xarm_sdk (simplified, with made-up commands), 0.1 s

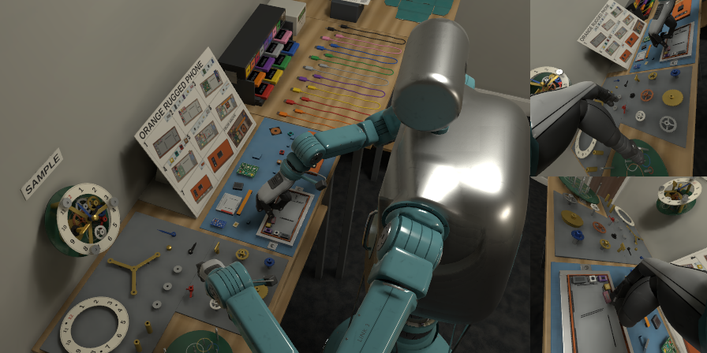R 422 -41 32, 0 1 -100, 75 66 1, 0, tips 22 44 80, 17 48 125, 6 44 74. L 422 302 150, 0 0 -100, -77 64 0, 96, tips 15 12 123, 21 -106 124, 4 -106 125. Base. Camera 88 891 1253, 24 -64 -73, -94 -34 -1
right.set_servo_cartesian([422.5, -41.3, 32.4, 179.7, -0.1, 131.3])
right.set_gripper_position(0)
right.move_thumb(21.5, 43.6, 80.4)
right.move_index(17.3, 48.3, 124.7)
right.move_middle(6.1, 43.6, 74.1)
left.set_servo_cartesian([422.1, 302.3, 149.9, 179.8, -0.1, -129.8])
left.set_gripper_position(850)
left.move_thumb(15.2, 12.0, 123.1)
left.move_index(21.2, -105.7, 124.2)
left.move_middle(4.1, -106.2, 125.3)
base.move(0.0, 0.0, 0.0)

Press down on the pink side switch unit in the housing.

right.set_servo_cartesian([421.4, -41.2, 18.4, 179.7, -0.2, 131.3])
right.move_thumb(21.5, 43.7, 80.5)
right.move_index(17.4, 47.9, 124.9)
right.move_middle(6.1, 43.6, 74.0)
left.set_servo_cartesian([422.1, 302.0, 149.5, 179.8, -0.1, -129.8])
base.move(-0.1, -0.1, 0.0)
